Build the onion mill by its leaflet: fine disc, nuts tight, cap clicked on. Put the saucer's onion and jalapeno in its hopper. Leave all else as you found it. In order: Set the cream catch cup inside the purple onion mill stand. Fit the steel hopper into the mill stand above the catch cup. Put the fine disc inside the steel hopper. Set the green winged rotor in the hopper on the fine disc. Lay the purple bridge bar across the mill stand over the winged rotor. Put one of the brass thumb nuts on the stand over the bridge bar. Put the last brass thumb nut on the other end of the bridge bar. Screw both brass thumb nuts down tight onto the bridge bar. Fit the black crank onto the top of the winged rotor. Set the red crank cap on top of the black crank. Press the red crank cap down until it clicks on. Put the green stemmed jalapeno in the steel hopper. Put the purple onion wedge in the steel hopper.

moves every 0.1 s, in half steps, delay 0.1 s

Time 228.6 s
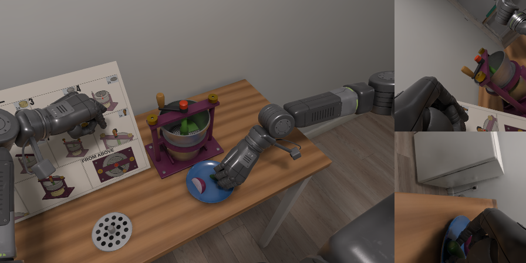C548 R522662348454586520460500408006t515531624i516559625m506544572r490540564l479539557e625607380 L445616356518587546432545442000t521456580i518452625m507456575r490460566l478461560e444602252

R500462500m500500497r500500497l501501498
R498450501498500501500m500500497r500500497l500500498
R495438507494502502500
R487428516488506504500m500500497r500501497l500500498
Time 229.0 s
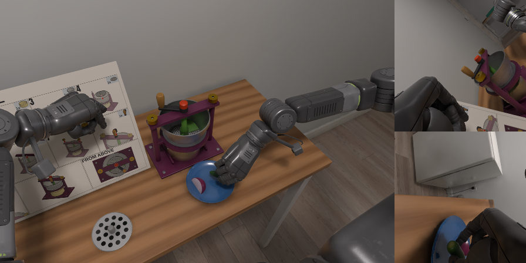C548 R522656349453586519460499408006t515531624i516559625m506544568r490540560l479540555e626604381 L446616356518587546432545442000t521456580i518452625m507456575r490460566l478461560e444602252

R479414522482510507500
R471402528478514507500m500500497
R467390532476516509500m500501498r499501499l500501499e491470507
R467386532476514509500e488468507
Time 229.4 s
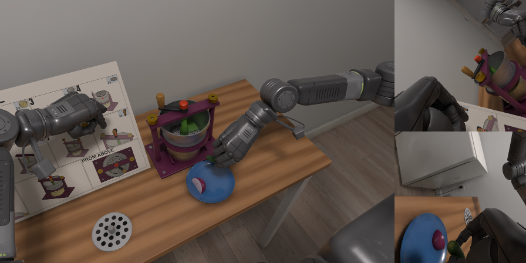C548 R518640352451586513455489411006t515531624i516559625m506544565r490541558l479540553e625600382 L446616356518587546432545442000t521456580i518452625m507456575r490460566l478461560e444602252

R467386532476514512500e485470507
R468390531476514512500r500502499l500501499e484476505
R473408527479512509500
R477432523485510507500
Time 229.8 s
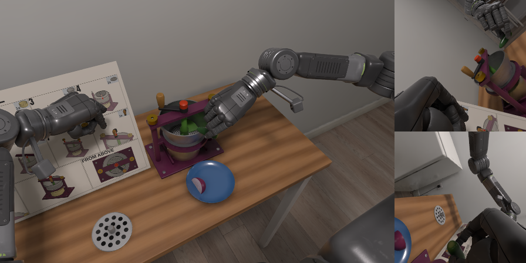C548 R511619358447585504448472419006t515531624i516559625m506545564r490542557l478541552e623594383 L446616356518587546432545442000t521456580i518452625m507456575r490460566l478461560e444602252

R485470517490506503500
R488498514
R492514509
hold
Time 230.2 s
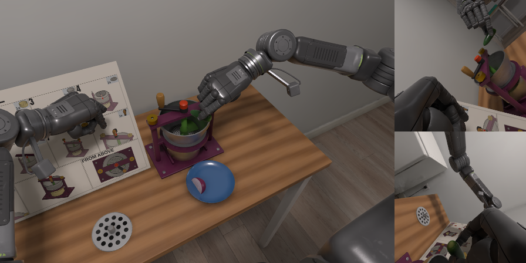C548 R507611362445583500446464424006t515531624i516559625m506545564r490543556l478542551e620593383 L446616356518587547432545442000t521456580i518452625m507456575r490460566l478461560e444602252

hold
R504498499
hold
hold
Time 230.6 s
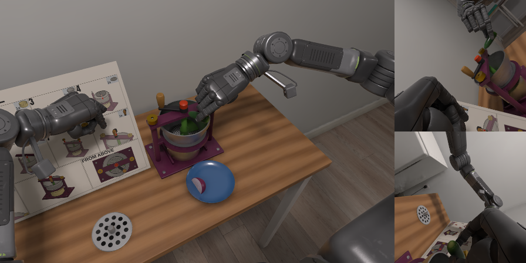C548 R506613362445583500446464424006t515531624i516559625m506545564r490543556l478542551e619594383 L446616356518587546432545442000t521456580i518452625m507456575r490460566l478461560e444602252

hold
R498508504
R493520508
R490534513
R487540516501502502500
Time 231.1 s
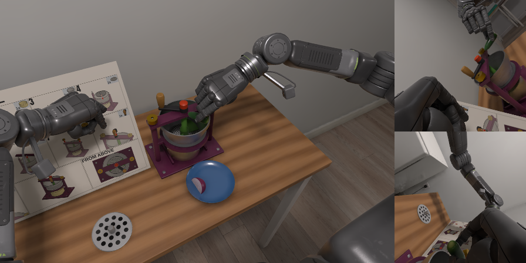C548 R505615363445583500446464424006t515531624i516559625m506545564r490543556l478542551e619596383 L446616356518587546432545442000t521456580i518452625m507456575r490460566l478461560e444602252

R485544517
R485542517e485520494
R485542517e482518494
R485542517e482520494
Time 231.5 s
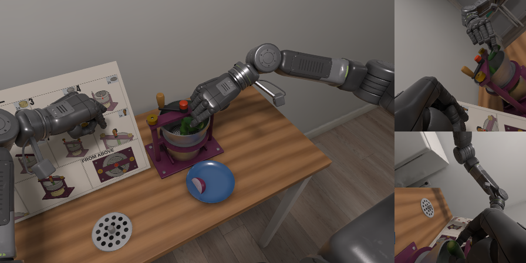C548 R502623366444583501445464424006t515531624i516559625m506545564r490543556l478542551e616600382 L446616356518587546432545442000t521456580i518452625m507456575r490460566l478461560e444602252

R487538513e484522492
R492530512
R497516505
hold
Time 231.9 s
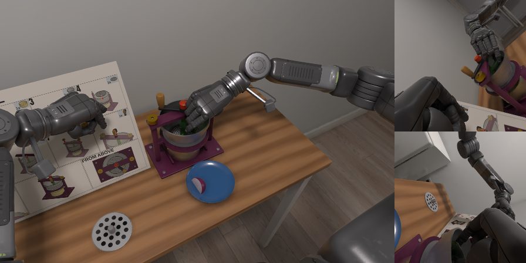C548 R499631369444583501445464424006t515531624i516559625m506545564r490543556l478542551e613604380 L446616356518587546432545442000t521456580i518452625m507456575r490460566l478461560e444602252

hold
hold
hold
R503498500500500500500
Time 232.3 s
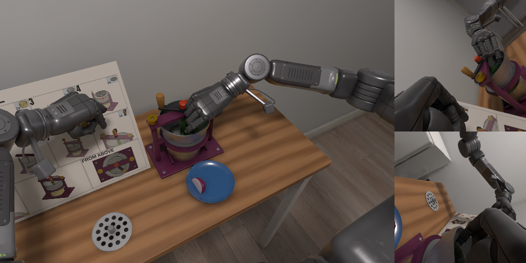C548 R499631369444583502445464424006t515531624i516559625m506545564r490543556l478542551e613605380 L446616356518587546432545442000t521456580i518452625m507456575r490460566l478461560e444602252

hold
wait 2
R501498502t501505499i500496499
R501498502496502498500t500501500i500499500
Rt500499500i500501500
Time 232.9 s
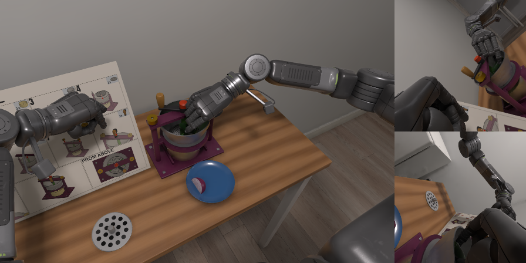C548 R499631370444583502446464424007t515530624i516559625m506545564r490543556l478542551e614605380 L446616356518587547432545442000t521456580i518452625m507456575r490460566l478461560e444602252

R500498500496504498500t500499500i500501500
Rt500498500i500502500
R501498502497502500500t500498500i500502500
R503494500t500496500i500506500m500500502r500499502l500499502
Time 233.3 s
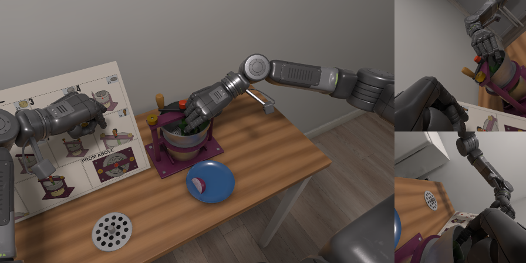C548 R499631370444583501444463426010t515528624i516562626m506545564r490543556l478542551e613605380 L446616356518587547432545442000t521456580i518452625m507456575r490460566l478461560e444602252

R505488496t500498500i499505500m500499506r500498504l501497504
R514470489m500500505r500497504l500498507
R521450481m500500502r500499505l500499506
R527436476503498500500m500499504r500500504l500500503
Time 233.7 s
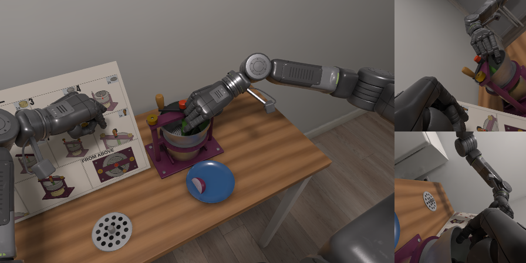C548 R499629369444583501444463426015t515526624i516567626m506544569r490541560l479539555e614604381 L445616356518587546432545442000t521456580i518452625m507456575r490460566l478461560e444602252

R527434473r500500504l501500502
R527436473503496500500m500499504r500500502e516460510
R526440474m500500502r500500502e515460509
R523448477502498499500m500501502
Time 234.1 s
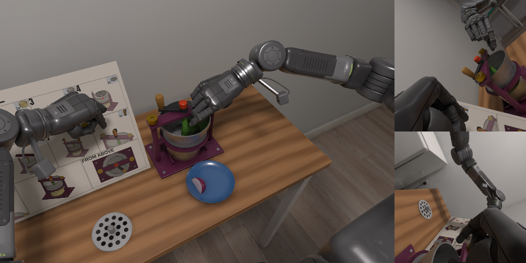C548 R504617364444583501444464425014t515526624i515567626m506543572r490540565l479539559e619597383 L446616356518587547432545442000t521456580i518452625m507456575r490460566l478461560e444602252

R520460477502502499500t500498500i500502500
R516494472506508495500t500495500i500505500
R511530463511514491500
R510566451517520486500
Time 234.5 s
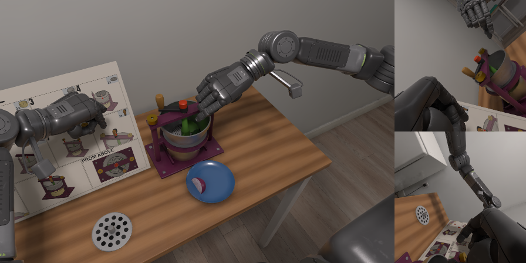C548 R507610360445584504443466425018t515524624i516570626m506544574r490540566l479539560e621591384 L446616356518587546432545442000t521456580i518452625m507456575r490460566l478461560e444602252

R509586441520524484500
R510596436522526483500
R509598434522528483500
R508594440520528484500
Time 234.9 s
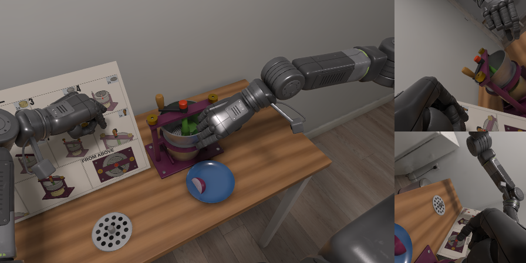C548 R509626350456587522430482431022t515521624i516572626m506544574r490540566l479539560e619587384 L446616356518587546432545442000t521456580i518452625m507456575r490460566l478461560e444602252

R506586447520528487500
R504572461515522490500
R501560476511514494500
R499546493
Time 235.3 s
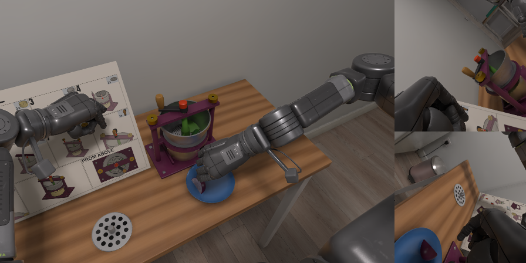C548 R511643341470587539418497443022t515521624i516572626m506544574r490540566l479539560e608598382 L445616356518587546432545442000t521456580i518452625m507456575r490460566l478461560e444602252

R498536501503502498500
R501520504
hold
hold
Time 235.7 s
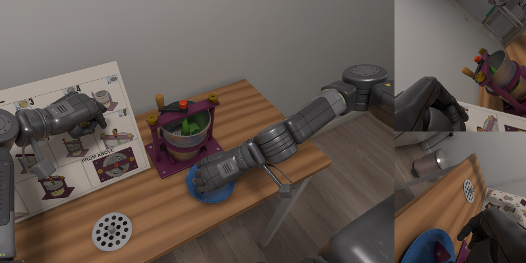C548 R510651340473587542416500445022t515521624i516572626m506544574r490540566l479539560e606603380 L446616356518587546432545442000t521456580i518452625m507456575r490460566l478461560e444602252

hold
R500506503
R495516507500500503500
R493526511
R492530512
